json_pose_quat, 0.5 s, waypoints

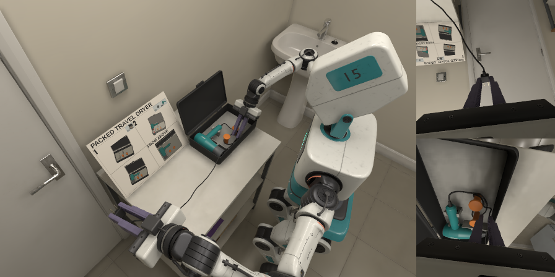R 447 -109 65, 11 46 -88, -97 24 0, 15. L 527 587 461, 93 -9 -36, 9 100 -1, 23. Base. Camera 220 748 1106, 26 -57 -78, -90 -43 2
{"right": {"position": [0.447, -0.109, 0.065], "rotation": [0.194, -0.597, 0.763, 0.153], "gripper": 0.015}, "left": {"position": [0.527, 0.587, 0.461], "rotation": [0.565, 0.037, 0.824, -0.030], "gripper": 0.023}, "base": [0.000, 0.000, 0.000]}

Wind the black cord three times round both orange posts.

{"right": {"position": [0.446, -0.109, 0.081], "rotation": [0.195, -0.598, 0.763, 0.153]}, "left": {"position": [0.568, 0.614, 0.429], "rotation": [0.558, 0.029, 0.829, -0.021], "gripper": 0.000}}
